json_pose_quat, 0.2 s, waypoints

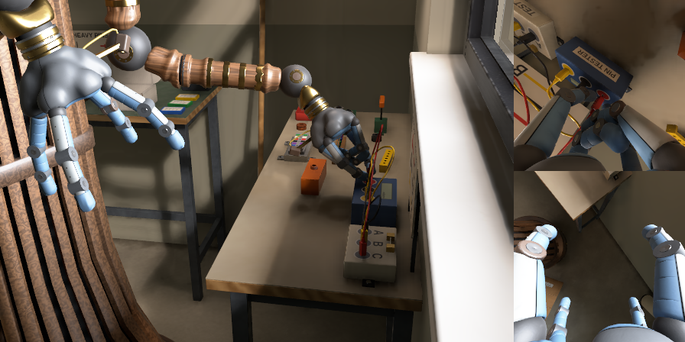R 479 -226 1179, 27 21 -94, 49 -87 -5, 195, tips 0 -110 179, 109 0 179, 0 109 179, -109 0 179. L 612 437 935, 71 -3 -70, -70 -4 -71, 0, tips 0 -27 137, 20 0 179, 0 24 94, -20 0 179. Camera 1108 -756 1507, -52 75 -40, 83 55 -4
{"right": {"position": [0.479, -0.226, 1.179], "rotation": [0.069, -0.953, -0.245, -0.162], "gripper": 0.195, "thumb": [0.000, -0.110, 0.179], "index": [0.109, 0.000, 0.179], "middle": [0.000, 0.109, 0.179], "ring": [-0.109, 0.000, 0.179]}, "left": {"position": [0.612, 0.437, 0.935], "rotation": [0.257, -0.662, 0.642, -0.288], "gripper": 0.000, "thumb": [0.000, -0.027, 0.137], "index": [0.020, 0.000, 0.179], "middle": [0.000, 0.024, 0.094], "ring": [-0.020, 0.000, 0.179]}}

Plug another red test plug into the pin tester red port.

{"left": {"position": [0.613, 0.437, 0.941], "thumb": [0.000, -0.034, 0.122], "index": [0.021, 0.000, 0.179], "middle": [0.000, 0.024, 0.106]}}
